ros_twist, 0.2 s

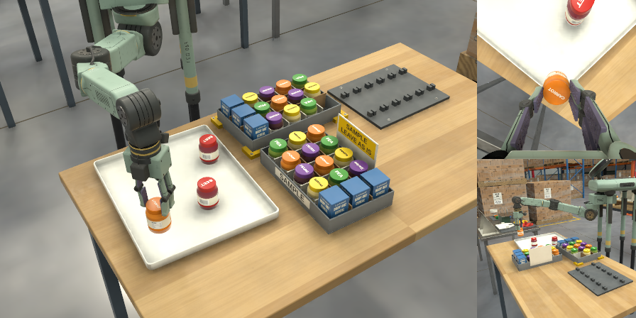R 890 29 149, 0 0 -100, 45 89 0, 46. Base. Camera 1828 131 1009, -77 7 -63, 13 99 -4

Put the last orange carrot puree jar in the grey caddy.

twist: {linear: {x: -0.125, y: 0.137, z: 0.094}, angular: {x: 0.01, y: -0.01, z: 0.13}}
gripper: {position: 0.038}
cmd_vel: {linear: {x: 0.000, y: 0.000}, angular: {z: 0.00}}
